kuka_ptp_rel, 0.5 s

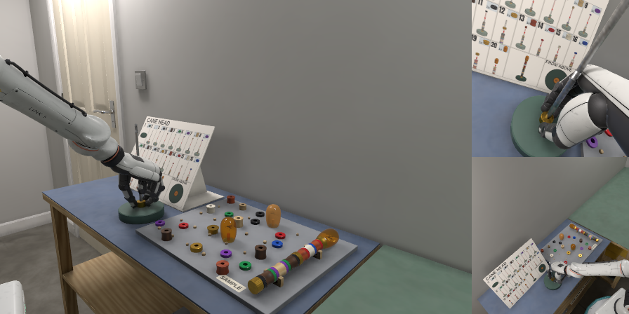R joints -31 -5 130 -37 17 59, 517 281 51, 5 26 -96, 100 3 6, 19, tips 21 47 176, 34 87 178, 9 86 177, -14 60 80, -31 59 72. Torso joints 328. Base. Camera 220 -689 429, 54 80 -24, 83 -56 0

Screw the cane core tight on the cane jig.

PTP_REL {A1 -11.64, A2 4.29, A3 -4.49, A4 -28.32, A5 28.80, A6 39.68}
GRIP(3.7)
